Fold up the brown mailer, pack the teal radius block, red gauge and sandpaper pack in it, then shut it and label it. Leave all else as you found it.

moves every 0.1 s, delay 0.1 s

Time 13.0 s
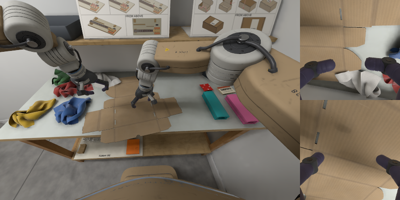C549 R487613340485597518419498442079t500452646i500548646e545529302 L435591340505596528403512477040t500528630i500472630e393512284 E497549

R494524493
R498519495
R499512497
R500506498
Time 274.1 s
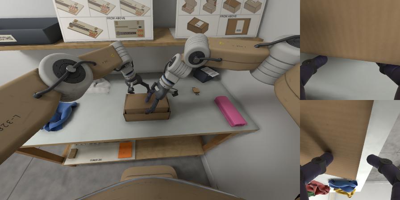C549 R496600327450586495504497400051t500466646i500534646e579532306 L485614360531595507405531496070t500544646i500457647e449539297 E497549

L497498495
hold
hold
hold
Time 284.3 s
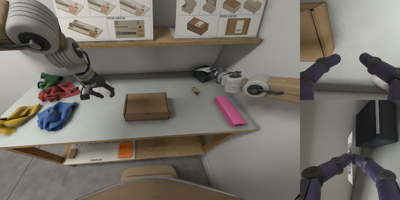C549 R592589388511532594517593467000t500495645i500507647e623542283 L446589333508597524400509496028t500522646i500478647e398509285 E497549

R450496485
R450498485500501500500
R450497484
R451498484500501500500
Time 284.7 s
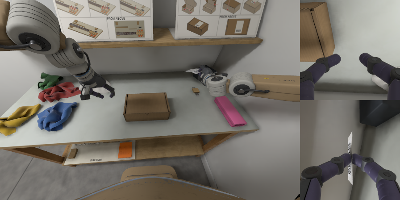C549 R572589382512532594517593466000t500495645i500507647e616543290 L446589333508597524400509496028t500522646i500478647e398509286 E497549

R451498484t500504499i500489495
R450498485500501500500
R451498485
R452498485500501500500
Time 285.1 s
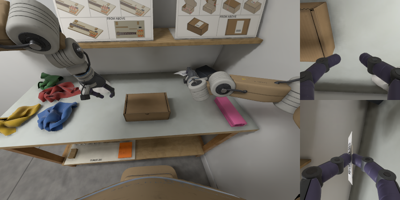C549 R552588376513532594517593466000t500494646i500507647e604554297 L446589333508597524400509496028t500522646i500478647e398509286 E497549

R450497484500501500500
R452497484
R451498483501501500500
R452498484
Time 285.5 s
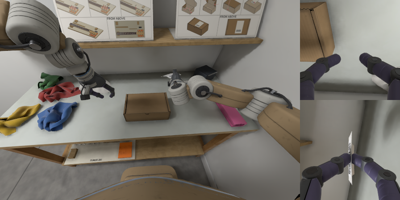C549 R532588370514533593516592465000t500494646i500507647e587566300 L446589333508597524400509496028t500522646i500478647e398509286 E497549

R451497484501501500500
R451497484
R456497485500501500500
R472498490
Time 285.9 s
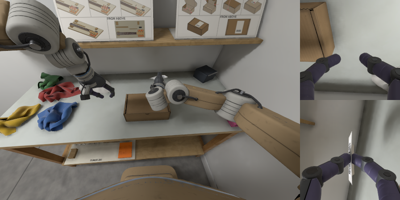C549 R512588364515532594515593466000t500494646i500507647e568569301 L446589333508597524400509496028t500522646i500478647e398509286 E497549

R491499496
hold
R502498499
B500501499
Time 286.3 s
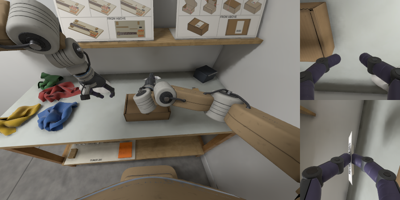C549 R504588361516532593515593466000t500494646i500507647e560569301 L446589333508597524400509496028t500522646i500478647e398509286 E497549

B496505491
B489514476
B482525459
B477534445
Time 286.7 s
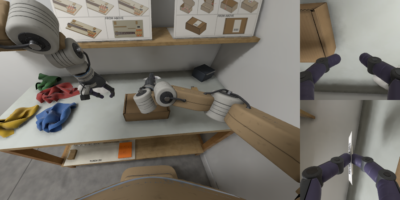C549 R504588361516532593515593465000t500494646i500507647e559569300 L446590332508597524400509496028t500522646i500478647e397509285 E497549

B474540435
B472543430
B472543431
B474538438
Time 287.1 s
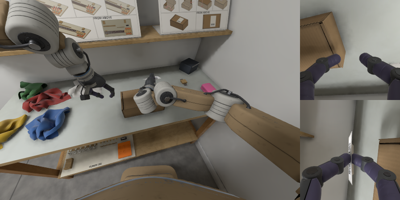C549 R504587361516532593515593466000t500494646i500507647e560569301 L446589332508597524400509496028t500522646i500478647e398509286 E497549

B479530450
B485522464
L502499500 B492512482
hold
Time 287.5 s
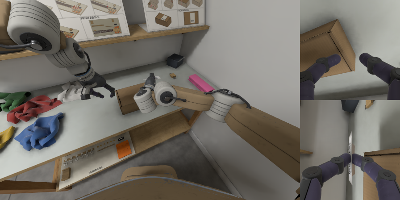C549 R504587362516532593515593466000t500494646i500507647e561569302 L446589333508597524401509496028t500522646i500478647e399509287 E497549

hold
hold
hold
hold
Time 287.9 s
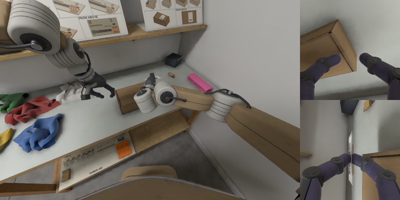C549 R504587362516532593515593466000t500494646i500507647e560569301 L446590333508597524400509496028t500522646i500478647e398509286 E497549

hold
hold
R488501494 L510500516502504502500
R475504489 L519501532504509503500
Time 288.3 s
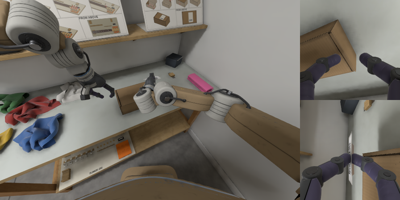C549 R504587361516532593515593466000t500494646i500507647e560569301 L446590333508597524401509496028t500522646i500478647e398509286 E497549

R470505487500501500500 L523502539506511504500
R469505487 L523502540507512504500
R469505486 L523505537506511504500
R471504487i500489494 L524508532506510503500
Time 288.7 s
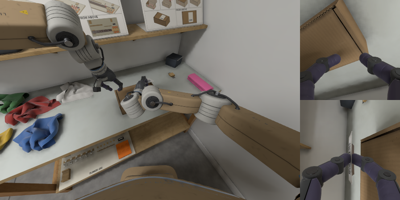C549 R492590357517532593515593466000t500494646i500507647e548568298 L454591348507595529401504510028t500522646i500478647e411511291 E497549

R483502492 L516506518504506502500
R494500496500500500500 L507501507
hold
hold
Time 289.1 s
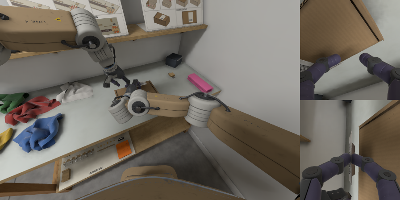C549 R484591354517532593515593466000t500494646i500507646e540566296 L460593357507594533402500520028t500522646i500478647e420514295 E497549

hold
hold
R502499499 L502499498
R503499498
R503499498 L502499498
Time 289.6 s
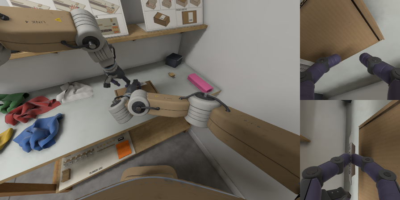C549 R484592354517532593515593466000t500494646i500507646e540567296 L461593357507594533402500520028t500522646i500478647e420514295 E497549

hold
hold
R501500499
R503505496
R504510492 L504499500500501500500
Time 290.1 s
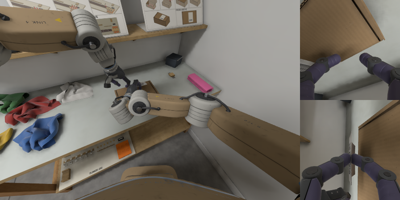C549 R485592354517532593515593466000t500494646i500507646e540567296 L461594357507594533402500520028t500522646i500478647e420514295 E497549

R505513491 L519503508500507500500
R504513492 L535508516500512500500
R504515493 L542511520501515501500
R504514493 L540513519501515500500
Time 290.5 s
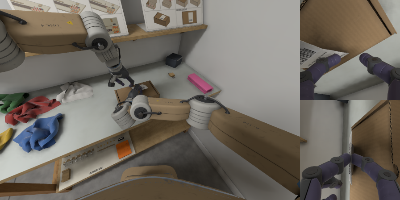C549 R486597351517532593515593466000t500494646i500507646e542569295 L468595361510594532404500528028t500522646i500478647e427517296 E497549

R503508495 L527517513501510500500
L514520506
R500499499 L504518501
L501513499
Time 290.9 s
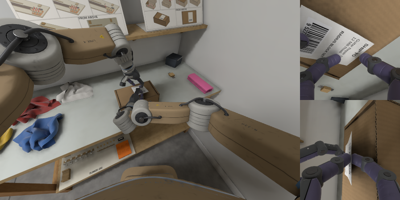C549 R487601349517532593515593466000t500494646i500507646e542571294 L479603366514594530409500542028t500522646i500478647e442525297 E497549

L500507498
hold
Li500497501
Lt500500501
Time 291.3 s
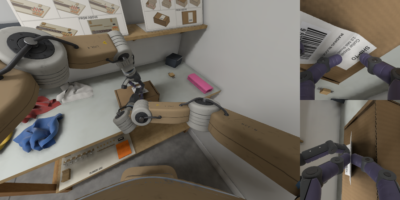C549 R487602350517532593515593466000t500494646i500507646e542571295 L480606367514594532409500541026t500522645i500480646e442527298 E497549

L500503497i500496501
hold
Lt500501501
hold
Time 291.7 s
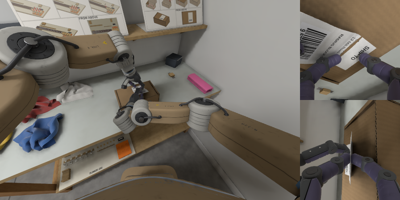C549 R487602350517532593515593466000t500494646i500507646e542571295 L479606367514594532409499541026t500522646i500479646e442527298 E497549

Li500497500
Lt500502501
R500498499t500502499i500494498
R500496500t500501500i500499500 Li500497501
R500494501t500498500i500502500 Lt500503501
R500494501t500496500i500504500
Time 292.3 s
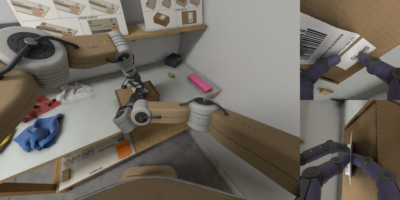C549 R487601350517532593515593466000t500494646i500507647e541571295 L479606367514594532409499541027t500522646i500478646e442527298 E497549

R500495501t500499500i500501500
Rt500498500i500502500
Rt500491500i500510500 Lt500503502
Ri500512500
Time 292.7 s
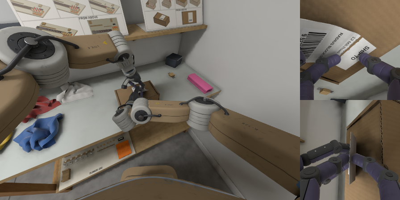C549 R486600350517532593515593466002t500491646i500510647e541570295 L480606367514594532409499541027t500522646i500478646e442527298 E497549

Ri500511499 Li500497502
Ri500507499
Lt500504501i500498501
Ri500502500
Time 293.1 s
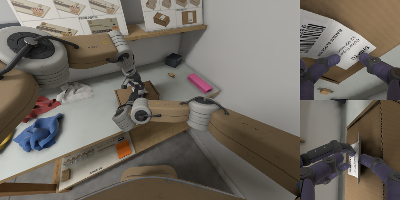C549 R486600351517532593515593466022t500482646i500521646e541570295 L480606367514594532409499541028t500522646i500478647e442527298 E497549

Ri500501501
hold
Ri500500501
hold
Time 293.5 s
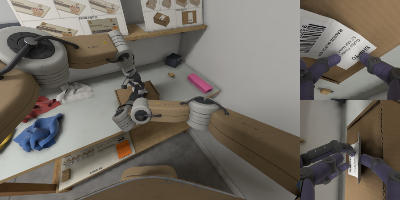C549 R486600351517532593515593466023t500482646i500521646e541570295 L480606367514594532409500541028t500522646i500478647e442527298 E497549

Ri500499500
R502499497i500498500
R506499494
R509498491i500498500
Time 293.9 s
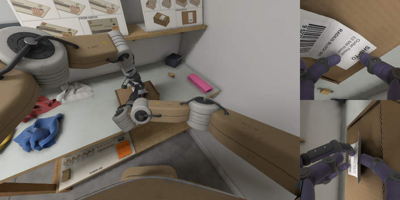C549 R486600350517532593515593466022t500482646i500521647e542570295 L480606367514594532409500541028t500522646i500478647e442527298 E497549

R511498489i500497499
R511498488 Li500499500
R511498488i500495498 Lt500506502
R511497487i500495498 Lt500505501i500502500
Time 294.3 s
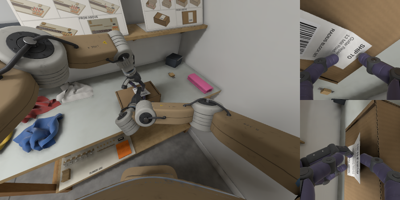C549 R490600347517532593515593466022t500482646i500521648e545573295 L480606367514594531409500542030t500522646i500475647e442527298 E497549

R513496485i500495498
R512497487 Lt500506502i500502500
R507498493 Lt500506502i500502500
hold
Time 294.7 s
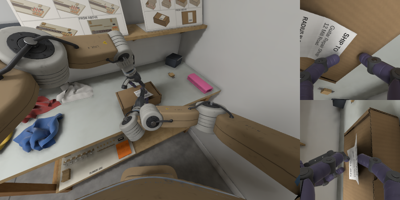C549 R495599342517532593515593466019t500482646i500518647e550576295 L480606367514594531409500542029t500522646i500477646e442527298 E497549

Li500501500
hold
hold
Ri500501500
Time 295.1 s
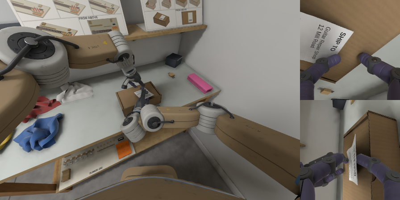C549 R495599341517532593515593466017t500482646i500516646e550577295 L480606367514594532409500541027t500522646i500478646e442527298 E497549

R499498499
R498498499 Lt500506502
Ri500501500
Ri500501500
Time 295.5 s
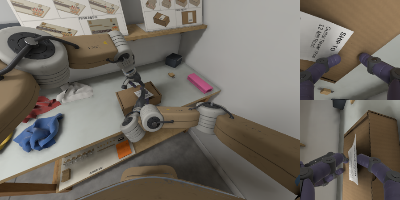C549 R495599341517532593515593466018t500482646i500517646e549577295 L480606367514594532409499541027t500522646i500478646e442527298 E497549

R500499499i500501500
Ri500501500 Lt500507502
L498499498
L498495498i500499501
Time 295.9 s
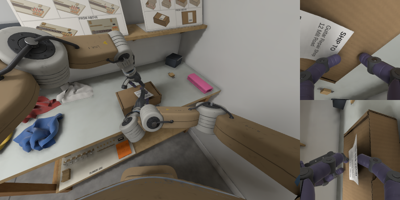C549 R494599341517532593515593466019t500482646i500518646e549576295 L480606367514594532409499541027t500522646i500478646e442527298 E497549

Ri500501501 L498491498i500499500
L500488497t500499500
R498498500 L503487493500499500500t500495499
R495499503 L505488490500498500500t500495498
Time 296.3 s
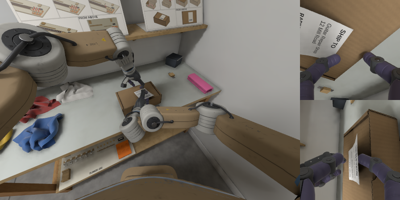C549 R495599341517532593515593466020t500482646i500519647e550577294 L480603367514594531409500541034t500528648i500478647e442526297 E497549

R493499504 L506489488500497500500e499488497
R493499504i500499500 L506490488t500498499e500489497
R496498502 L504493491500499500500t500499500e501496499
L502496496500499500500
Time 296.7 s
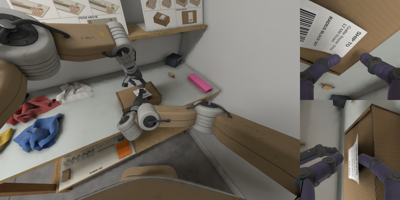C549 R492599343517532593515593466020t500482646i500519647e547575294 L482599363513594532408500539029t500523646i500478647e441520296 E497549

R500499500
L500499498
hold
Ri500499499
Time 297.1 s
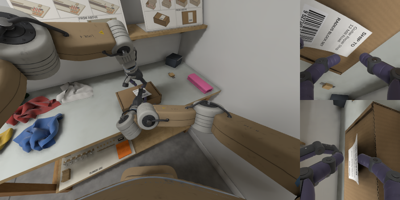C549 R491599343517532593515593466020t500482646i500518647e546575294 L482599362513594532407500538028t500522646i500478647e441520296 E497549

R499499501
R498499503
R496498505
R496498505i500501500
